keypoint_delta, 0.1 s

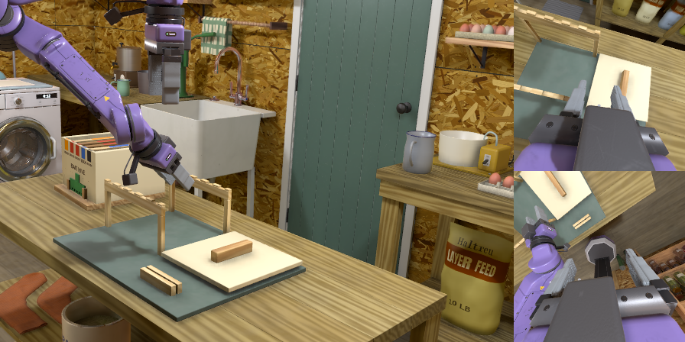R -161 162 1097, 0 100 0, 38 0 -93, 94. L -158 399 1342, 46 71 53, 76 0 -66, 48. Base. Camera 1464, 1 26 96, 100 -5 0

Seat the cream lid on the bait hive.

R500500500 L500500500 B503500499
